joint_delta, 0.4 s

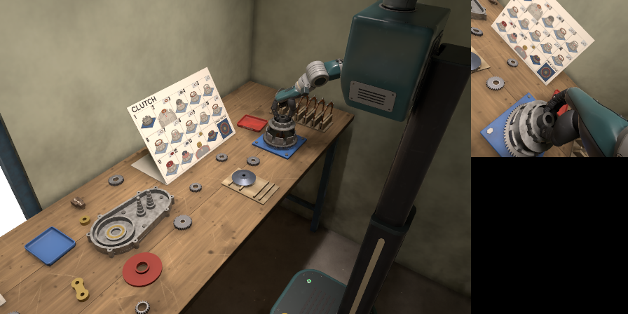R joints -1 63 -34 117 26 -44 39, 414 -236 126, -1 0 -100, 97 25 -1, 22, tips 15 28 124, 24 65 125, 6 65 125, -10 43 56, -22 42 51. Torso joints 900. Base. Camera -135 881 861, 45 -65 -61, -81 -58 2

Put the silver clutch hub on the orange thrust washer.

R503502500496506502497485t501519494i499491497m500489496r500500500l501499500
